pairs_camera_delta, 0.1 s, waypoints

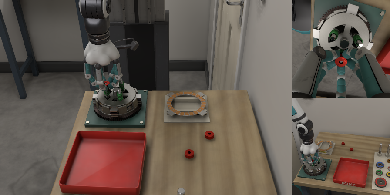R -126 -44 1096, 5 80 59, -69 46 -56, 20, tips 0 -18 146, 17 -5 146, 10 14 147, -11 15 147, -17 -6 146. Base. Camera 1562, -5 -80 -59

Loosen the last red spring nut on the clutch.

position x=+0 y=-1 z=+0 rotation rx=-0.6 ry=-11.8 rz=-8.7 grip=-14 thumb thumb_x=+0 thumb_y=+15 thumb_z=-9 index index_x=-21 index_y=+7 index_z=-14 middle middle_x=-14 middle_y=-19 middle_z=-14 ring ring_x=+15 ring_y=-19 ring_z=-15 little little_x=+21 little_y=+8 little_z=-13 | base forward=+0 left=+0 turn_left=+0.0
